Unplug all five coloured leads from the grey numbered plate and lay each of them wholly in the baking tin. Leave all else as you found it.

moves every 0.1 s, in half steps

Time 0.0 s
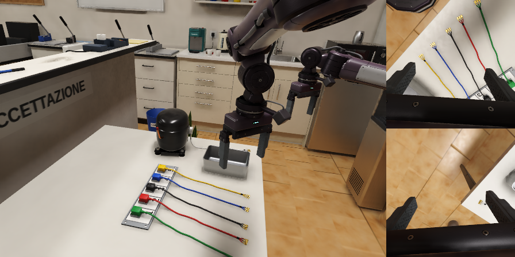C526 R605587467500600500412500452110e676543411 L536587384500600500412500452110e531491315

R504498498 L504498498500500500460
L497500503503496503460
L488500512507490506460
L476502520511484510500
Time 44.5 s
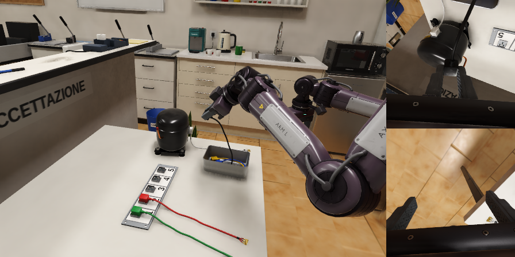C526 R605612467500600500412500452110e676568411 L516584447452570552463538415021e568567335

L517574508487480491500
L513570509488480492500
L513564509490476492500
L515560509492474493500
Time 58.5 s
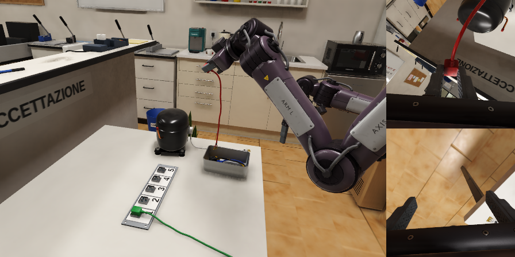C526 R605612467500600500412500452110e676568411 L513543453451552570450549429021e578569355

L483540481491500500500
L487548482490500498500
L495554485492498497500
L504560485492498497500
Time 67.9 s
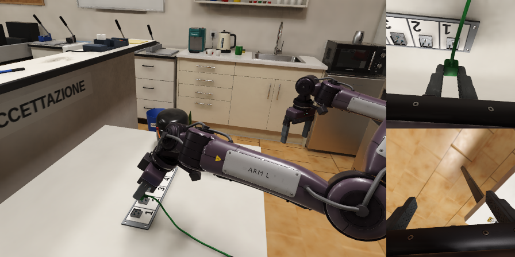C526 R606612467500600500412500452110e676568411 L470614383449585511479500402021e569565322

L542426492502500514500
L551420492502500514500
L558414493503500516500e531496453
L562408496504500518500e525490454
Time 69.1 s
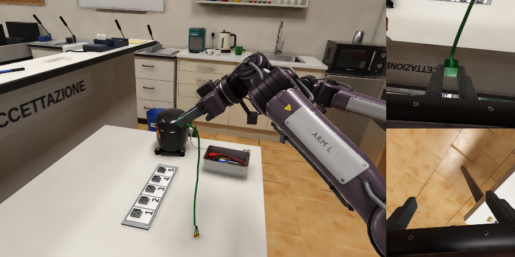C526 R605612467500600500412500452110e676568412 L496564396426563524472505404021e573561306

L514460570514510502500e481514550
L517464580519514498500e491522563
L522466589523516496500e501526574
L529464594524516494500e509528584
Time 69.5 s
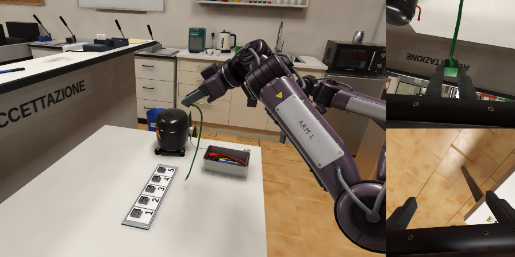C526 R605612467500600500412500452110e676568412 L499556413430559539464517408021e571565319

L536462600525516493500e514524590
L540460598523518492500e515516587
L544460588523516492500e520512583
L544458572521514493500e526510576
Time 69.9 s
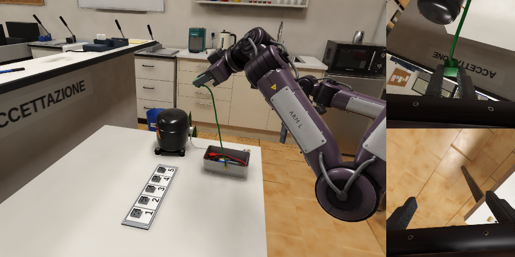C526 R605612467500600500412500452110e676568412 L507548435439555557455536418021e574569338

L540462554517512494500e528506566
L533466538513510494500e528502558
L523476531511510495500e521498547
L512484532508508494500e510494542
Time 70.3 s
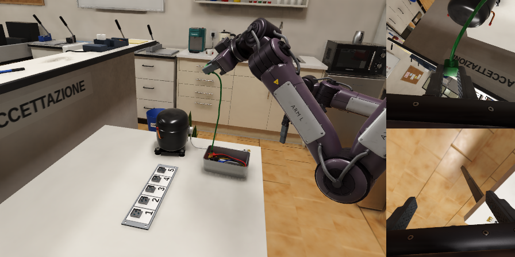C526 R605612467500600500412500452110e676568411 L514541445447551568450546427021e581570351

L507492534505506496500e498492534
L504496538505504496500e490492526
L504496529e488494517
L503496512e492496506
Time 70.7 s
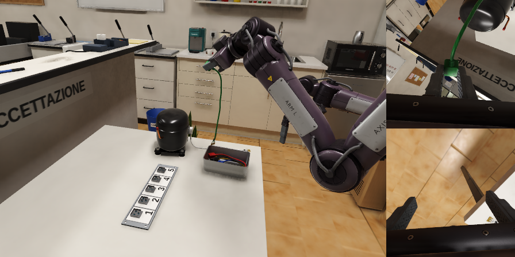C526 R605612467500600500412500452110e676568411 L514540453451550571450550430021e580569357

L504498500500500500500e495496502
Le496498500
L503498497
hold
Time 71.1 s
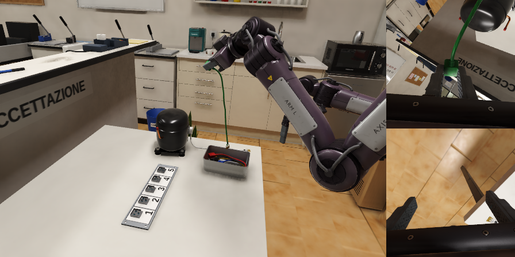C526 R605612467500600500412500452110e676568411 L514540453451550571450550430021e580569357

hold
hold
hold
hold
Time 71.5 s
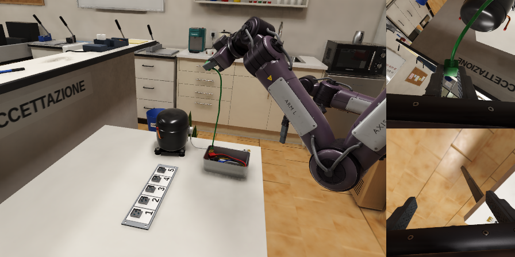C526 R605612467500600500412500452110e676568411 L514540453451550571450550430021e580569357

hold
hold
hold
hold
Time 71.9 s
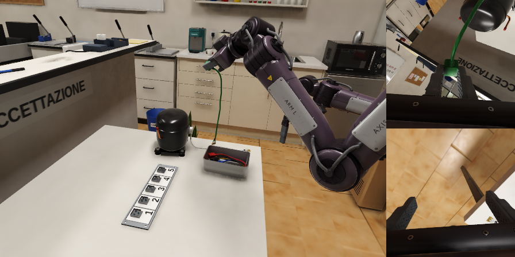C526 R605612467500600500412500452110e676568411 L514540453451550571450550430021e580569357

hold
hold
hold
hold
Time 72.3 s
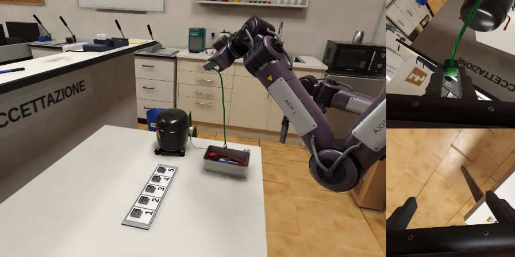C526 R605612467500600500412500452110e676568411 L514540453451550571450550430021e580569357

hold
hold
hold
hold
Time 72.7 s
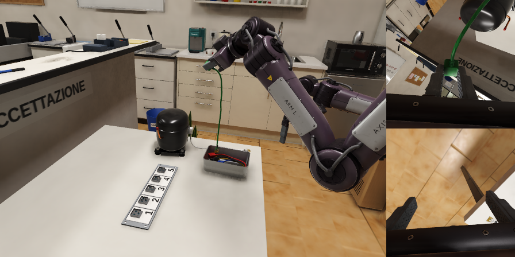C526 R605612467500600500412500452110e676568411 L514540453451550571450550430021e580569357

hold
hold
hold
hold
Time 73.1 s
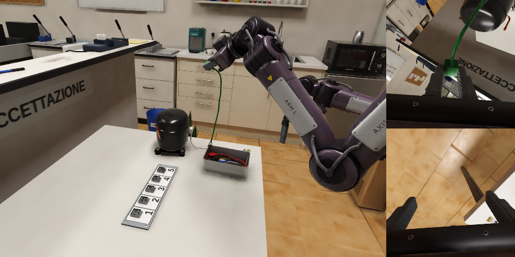C526 R605612467500600500412500452110e676568411 L514540453451550571450550430021e580569357

hold
hold
hold
hold
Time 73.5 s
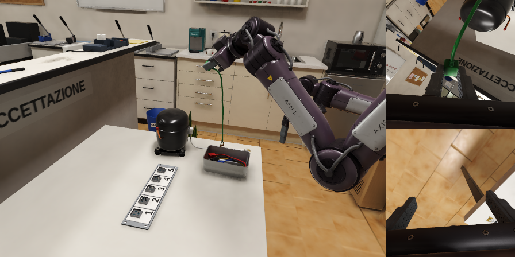C526 R605612467500600500412500452110e676568411 L514540453451550571450550430021e580569357

hold
hold
hold
hold
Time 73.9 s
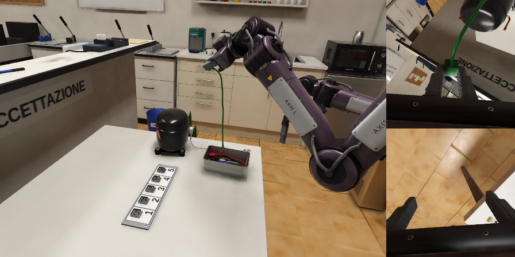C526 R605612467500600500412500452110e676568411 L514540453451550571450550430021e580569357

hold
hold
hold
hold
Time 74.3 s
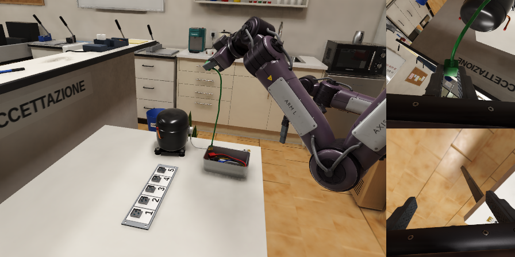C526 R605612467500600500412500452110e676568411 L514540453451550571450550430021e580569357

hold
hold
hold
hold
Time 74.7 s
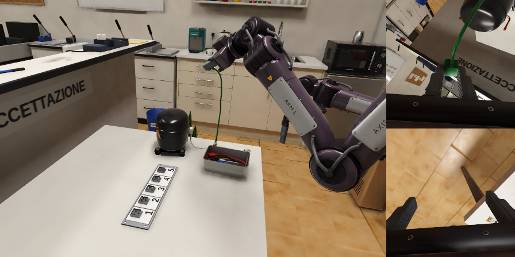C526 R605612467500600500412500452110e676568411 L514540453451550571450550430021e580569357

hold
hold
hold
hold
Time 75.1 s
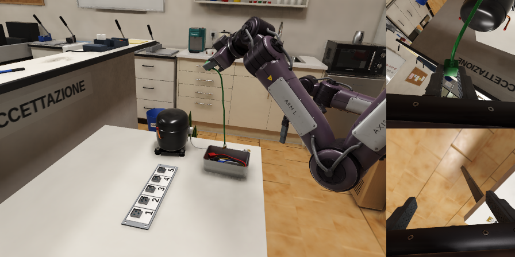C526 R605612467500600500412500452110e676568411 L514540453451550571450550430021e580569357

hold
hold
hold
hold
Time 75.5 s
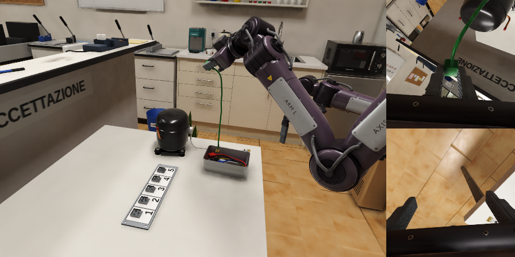C526 R605612467500600500412500452110e676568411 L514540453451550571450550430021e580569357

hold
hold
hold
hold
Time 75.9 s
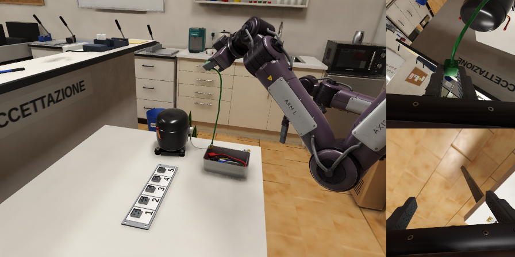C526 R605612467500600500412500452110e676568411 L514540453451550571450550430021e580569357

hold
hold
hold
hold
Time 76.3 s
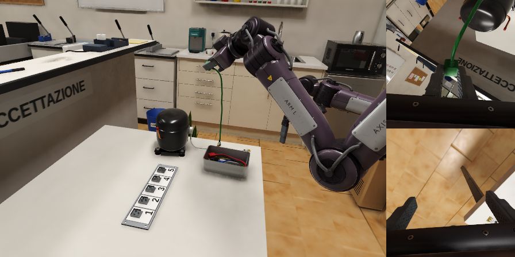C526 R605612467500600500412500452110e676568411 L514540453451550571450550430021e580569357

hold
hold
hold
hold
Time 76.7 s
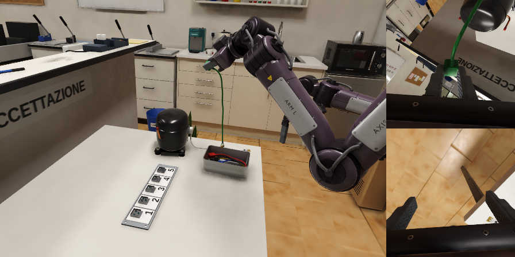C526 R605612467500600500412500452110e676568411 L514540453451550571450550430021e580569357

hold
hold
hold
hold
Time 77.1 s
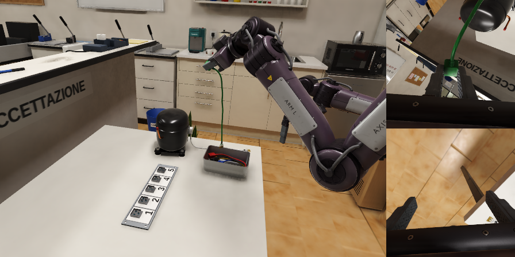C526 R605612467500600500412500452110e676568411 L514540453451550571450550430021e580569357

hold
hold
hold
hold
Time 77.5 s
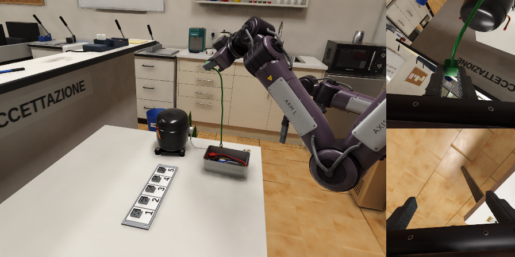C526 R605612467500600500412500452110e676568411 L514540453451550571450550430021e580569357

hold
hold
hold
hold
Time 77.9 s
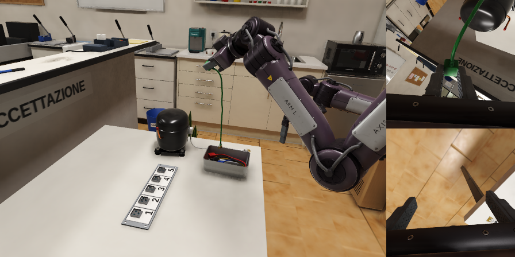C526 R605612467500600500412500452110e676568411 L514540453451550571450550430021e580569357

hold
hold
hold
hold
L496508495498500501500
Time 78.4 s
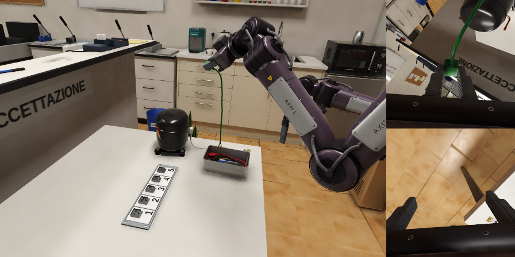C526 R605612467500600500412500452110e676568411 L514540453451550571450550430021e580569357

L488520492496500500500
L480532489493500499500
L475540487493500499500
L479548488491500500500
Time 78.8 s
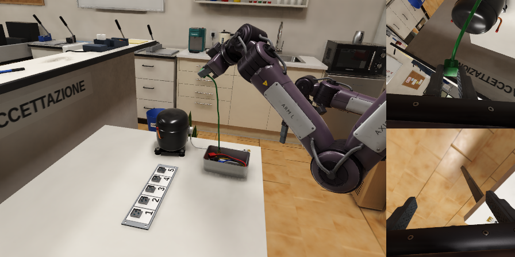C526 R605612467500600500412500452110e676568411 L510547451451554569450547428021e581569356

L485554487490498498500
L498562486492496497500
L508566488492496497500
L516572491491496495500e484500455
